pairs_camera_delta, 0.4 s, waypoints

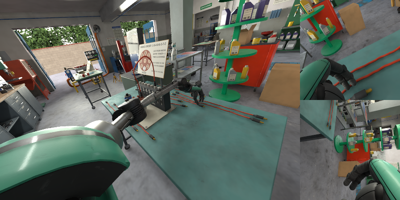R 522 94 -135, 73 52 44, -10 -55 83, 24, tips 15 27 124, 24 66 126, 6 66 126, -10 41 65, -22 39 59. L 332 10 685, 39 85 34, -74 51 -43, 24, tips 15 -27 124, 24 -66 125, 6 -66 125, -10 -40 66, -22 -39 59. Base. Head 51 22. Camera 1239, -17 -85 -49

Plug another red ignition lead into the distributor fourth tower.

R: position x=+0 y=+0 z=+0 grip=-1 thumb thumb_x=+0 thumb_y=+0 thumb_z=+1 index index_x=+0 index_y=-1 index_z=+0 middle middle_x=+0 middle_y=+0 middle_z=-1 ring ring_x=+0 ring_y=+0 ring_z=+0 little little_x=+0 little_y=+0 little_z=-1 | L: position x=+6 y=+19 z=+7 rotation rx=+0.1 ry=-0.1 rz=+0.0 grip=+1 thumb thumb_x=+0 thumb_y=+0 thumb_z=+0 index index_x=+0 index_y=+0 index_z=+0 middle middle_x=+0 middle_y=+0 middle_z=+0 ring ring_x=+0 ring_y=+0 ring_z=+0 little little_x=+0 little_y=+0 little_z=+0 | base forward=+0 left=+0 turn_left=+0.0
